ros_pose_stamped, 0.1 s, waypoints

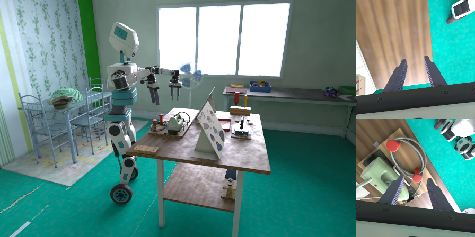R 341 -267 228, 13 9 -99, -51 86 1, 60. L 500 191 147, -1 0 -100, -96 29 1, 46. Base. Camera 490 -2004 679, 2 95 -32, 100 -2 0
right_pose: {position: {x: 0.3407, y: -0.2673, z: 0.2282}, orientation: {x: -0.262, y: 0.962, z: 0.028, w: 0.076}}
right_gripper: {position: 0.0601}
left_pose: {position: {x: 0.4996, y: 0.1915, z: 0.1468}, orientation: {x: 0.594, y: -0.804, z: -0.004, w: 0.002}}
left_gripper: {position: 0.0460}
base: {forward: 0.0000, left: 0.0000, turn_left: 0.000}

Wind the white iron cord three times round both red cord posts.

right_pose: {position: {x: 0.3236, y: -0.2831, z: 0.2368}, orientation: {x: -0.228, y: 0.971, z: 0.021, w: 0.063}}
left_pose: {position: {x: 0.4997, y: 0.1914, z: 0.1469}, orientation: {x: 0.594, y: -0.804, z: -0.005, w: 0.002}}
